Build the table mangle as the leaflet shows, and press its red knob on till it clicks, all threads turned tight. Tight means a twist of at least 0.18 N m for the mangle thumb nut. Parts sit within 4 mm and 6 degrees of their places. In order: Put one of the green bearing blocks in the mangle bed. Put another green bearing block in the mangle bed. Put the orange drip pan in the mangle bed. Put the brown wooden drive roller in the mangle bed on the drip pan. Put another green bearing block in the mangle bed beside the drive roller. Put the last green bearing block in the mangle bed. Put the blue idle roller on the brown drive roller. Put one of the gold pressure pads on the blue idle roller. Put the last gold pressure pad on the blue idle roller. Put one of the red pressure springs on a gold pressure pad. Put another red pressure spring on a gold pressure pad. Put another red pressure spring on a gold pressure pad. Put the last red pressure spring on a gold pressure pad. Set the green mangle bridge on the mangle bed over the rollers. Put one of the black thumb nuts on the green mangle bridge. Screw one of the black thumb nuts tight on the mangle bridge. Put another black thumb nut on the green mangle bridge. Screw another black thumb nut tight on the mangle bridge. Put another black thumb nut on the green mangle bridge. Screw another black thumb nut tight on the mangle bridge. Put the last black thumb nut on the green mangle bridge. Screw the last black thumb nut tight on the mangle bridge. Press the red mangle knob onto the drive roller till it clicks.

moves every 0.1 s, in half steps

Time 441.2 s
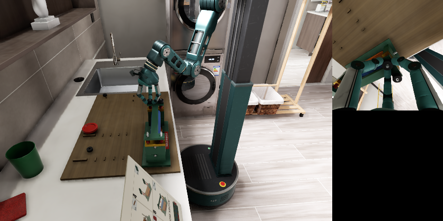C534 R478621460500600499587501550021t500480652i516509653m484509653e531601508

Rt500524487i471483478m528484479
Rt500525486i469482476m531482477
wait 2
Rm531482477
R500498500500504500500
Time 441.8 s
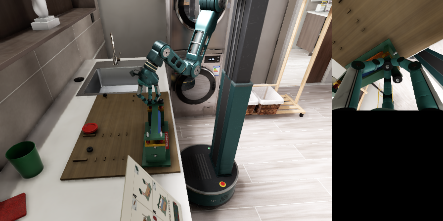C534 R478621460500600499587501549019t500482651i515509652m484509652e531601509

R500498500500532500500
R501498498500562500500
R501498498500578500500
R501498498500576500500
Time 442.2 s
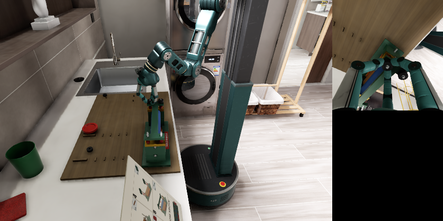C534 R478621460500600499600500508019t500482651i515509652m484509652e531600505

R501498498500550500500
hold
hold
hold
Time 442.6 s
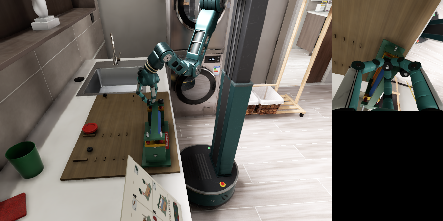C534 R478621460500600499600500494019t500482651i515508652m484509652e531599503

R499498497500524500500
R499498497500548500500
R499498497500558500500
R498498499500556500500
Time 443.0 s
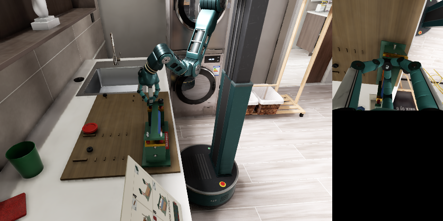C534 R478621460500600499593500463019t500482651i515508652m484509652e529597500

R498496499500538500500
hold
hold
Rt500518491i476487485m524486484
Rt500506497i491495496m509495496
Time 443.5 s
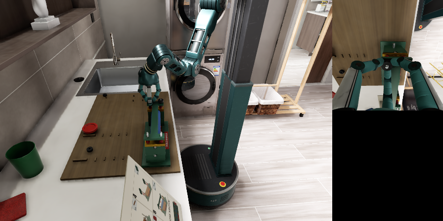C534 R478621460500600499589500454019t500481652i515509652m484509652e529596498

R497498501t500499500i501500500m499500500
Rt500499500
Rt500499500i501501500m499501500
Rt500498499i501501499m499501499
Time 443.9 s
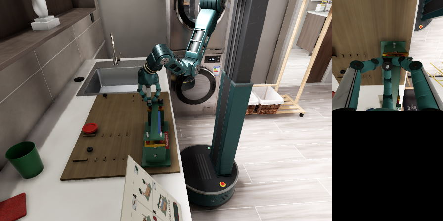C534 R478621460500600499588500453024t500479652i517510653m482510653e528596498

Rt500497499i502501499m498501499
R500500500t500499500m498501499
hold
R501500498i502501500m498501500
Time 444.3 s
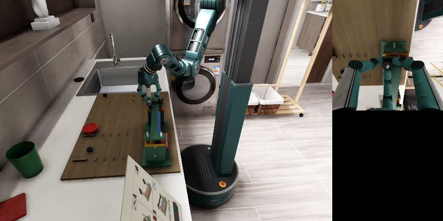C534 R478621460500600499588500453028t500477652i519511652m480511652e528596498

R499500497500494500500t500499501m498501501
R499500497500462500500t500498501i502501501
R500500500500428500500
R501500503500412500500
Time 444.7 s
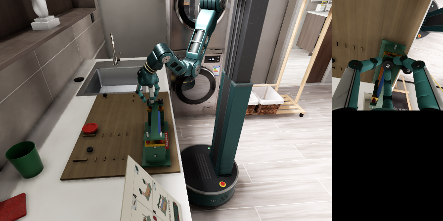C534 R478621460500600499599500486032t500476652i521512653m478512653e529597501

R501500503500410500500
R499500502499408502500
R499500502499414502500
R500500500499446502500
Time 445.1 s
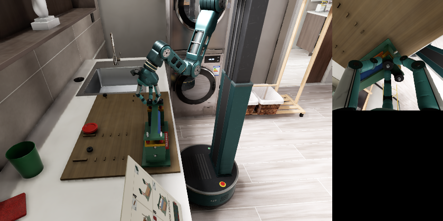C534 R478621460500600499588501547032t500476652i521512653m478512653e530601507

hold
R500500500500498500500
hold
Rt500503500i497498500m503498500
Rt500505500i495497500m505497500
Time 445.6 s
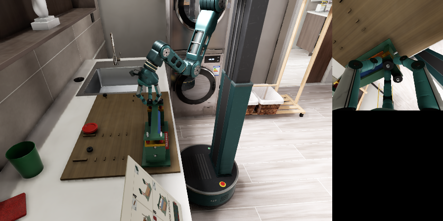C534 R478621460500600499587501550031t500476652i521512653m479512653e530601508

Rt500505500
Rt500505500i495497500m505497500
Rt500500499i500500499m505497500
Rt500505498i492496497m507496497
Rt500516492i480488488m518489488
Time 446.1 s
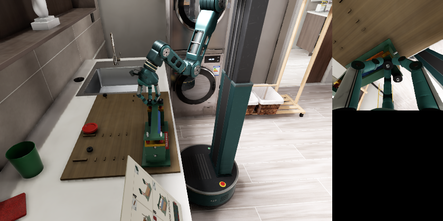C534 R478621460500600499587501550023t500480652i518510653m484509653e530601508

Rt500520490i475485484m523487484
hold
hold
hold
hold
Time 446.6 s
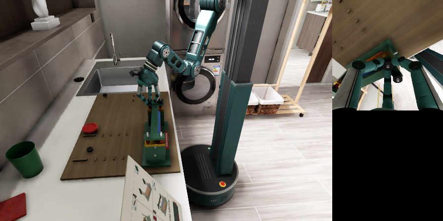C534 R478621460500600499587501550019t500482652i516509652m485509652e531601508

R500498500500506500500
R500498500500532500500
R500498500500562500500
R501498498500578500500t500518491i475485484m524486484
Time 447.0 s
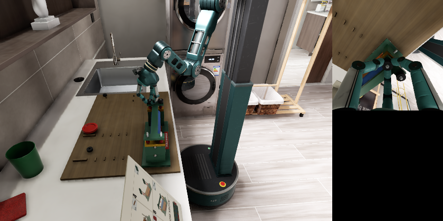C534 R478621460500600499598500522019t500482652i516509652m485509652e531600506

R499498497500576500500t500521489i473484482m528484481
R497498498500550500500t500525486i472483480m529483479
Rt500527485i470482478m529483478
R498500503t500525485i468481476
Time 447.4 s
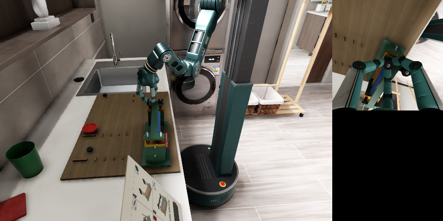C534 R478621459500600499600500494018t500483652i517510653m486508651e530598503

R500500504500502500500t500524486
R500500504500506500500
R501500503500526500500
R501500503500546500500
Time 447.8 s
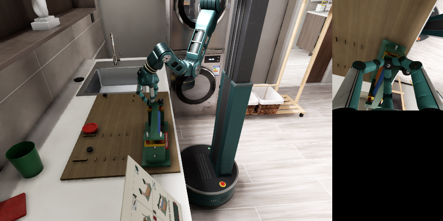C534 R477621460500600499598500482018t500484652i518510653m486508651e530598502

R501500503500556500500
R501500503500556500500
R503500502500536500500
R504500500500516500500
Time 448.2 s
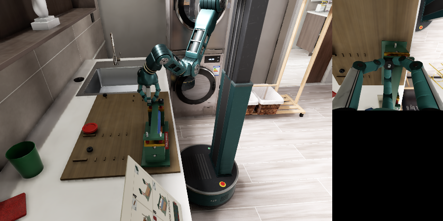C534 R477621460500600499589500454019t500484651i518511653m486508651e528596498

Rt500522487i466480475m529485479
Ri466480475m529485479
Rt500517491i473484483m523488485
Rt500506497i490494496m509496496
R500500500t500499500i500500501m500500501
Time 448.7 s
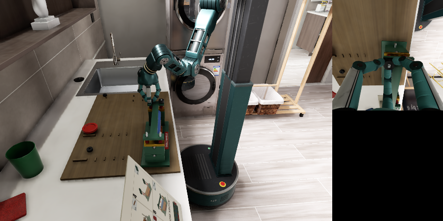C534 R478621460500600499589500454020t500483652i519511653m485509652e528595498

Rt500499500i501500500m499500500
Rt500499499i501501499m499500499
Rt500498499i502501499m499501499
Rt500495500i503502500m496502500
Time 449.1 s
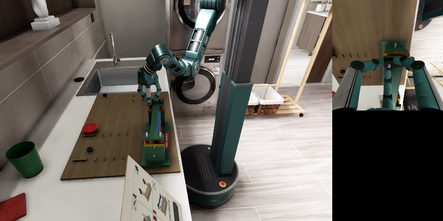C534 R478621460500600499588500453026t500481651i521512653m483510652e528595498

Rt500495501i503502500m496503500
Rt500496501
hold
Ri500500499m499501501
R502500501i499499500
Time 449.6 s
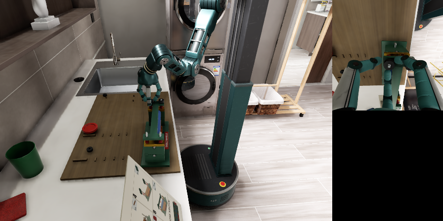C534 R478621460500600499588500453034t500476652i523513652m479512652e528595498

R503500502500494500500i498499500
R503500502500462500500
R502500501500428500500
R500500500500412500500
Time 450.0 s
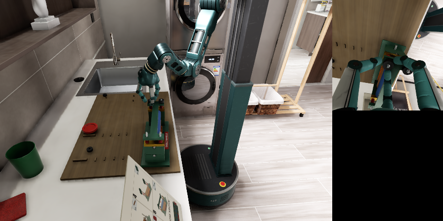C534 R478621460500600500599500486033t500476652i522512653m478512653e530598501

R499500502500410500500
R499500502499408502500
R499500502499414502500
R500500500499446502500
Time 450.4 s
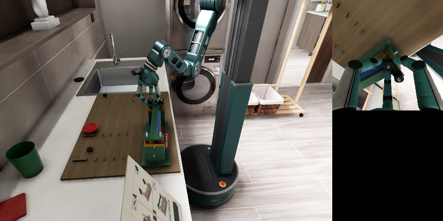C534 R478621460500600500588500547033t500476652i522512653m478512653e531601508

R500500500
R500500500500498500500
hold
hold
Rt500502501i497498500m503498500
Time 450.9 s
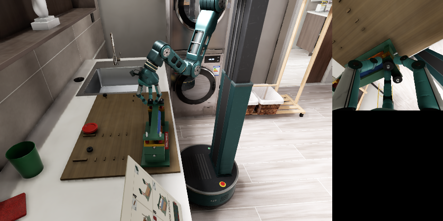C534 R478621460500600499587501550032t500476652i521512653m479512653e531601508

Rt500504501i495497500m505497500
Rt500505500
Rt500506500i495497500m505497500
Rt500506500i498499500m501500500
